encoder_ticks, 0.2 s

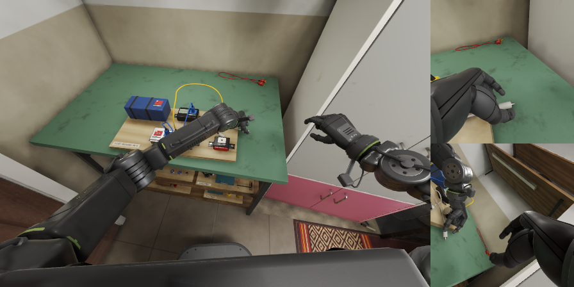R joints 69 106 -93 141 -42 -17 107, 428 -299 180, 69 11 -72, 60 46 65, 19, tips 13 18 104, 13 61 106, 5 37 62, -8 33 55, -18 33 50. L joints 53 3 -65 76 31 -55 69, 568 -157 37, -7 -51 -86, -99 13 0, 19, tips 13 -18 105, 13 -61 105, 6 -37 62, -8 -34 55, -18 -33 50. Torso joints 671. Base. Head -3 53. Camera 127 -6 532, 60 -3 -80, -5 -100 0
2836,3254,989,3647,1566,1856,3260,19,13,18,104,13,61,106,5,37,62,-8,33,55,-18,33,50,2656,2087,1306,2917,2406,1422,2828,19,13,-18,105,13,-61,105,6,-37,62,-8,-34,55,-18,-33,50,671,0,0,2048,2016,2653

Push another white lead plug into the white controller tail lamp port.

2836,3254,989,3647,1566,1856,3260,19,13,17,105,13,61,106,5,37,62,-8,34,55,-18,33,50,2655,2087,1302,2898,2407,1431,2815,7,13,-29,103,14,-51,103,5,-36,62,-8,-34,54,-18,-33,50,671,0,0,2048,2018,2653
